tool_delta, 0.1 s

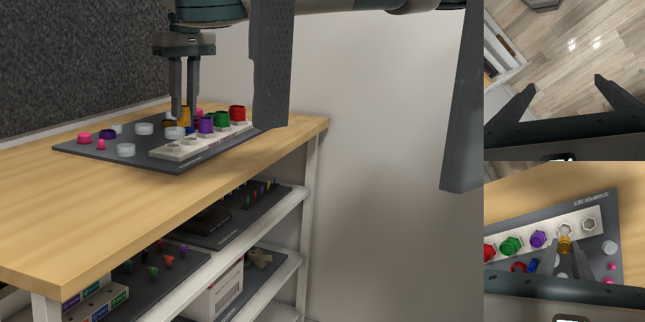R -116 251 1144, -1 100 1, -77 0 -63, 27. L 65 75 298, 0 100 0, 62 0 -79, 128. Base. Camera 341, 1 30 95, 100 -3 0

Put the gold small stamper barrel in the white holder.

R520498518500501503490 L500500500500500500500 B500500500
